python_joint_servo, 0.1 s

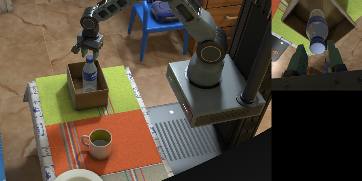R joints 27 36 98 0 46 102, 489 -218 671, 0 0 -100, 78 -62 1, 40. Torso joints 269. Camera 807 1125 1897, -26 -64 -72, -95 29 8
arm.servo_j([0.470, 0.625, 1.711, -0.002, 0.800, 1.777])
arm.gripper.move(0.040)
torso.move(0.269)

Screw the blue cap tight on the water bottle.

arm.servo_j([0.470, 0.626, 1.711, -0.002, 0.799, 1.777])
arm.gripper.move(0.014)
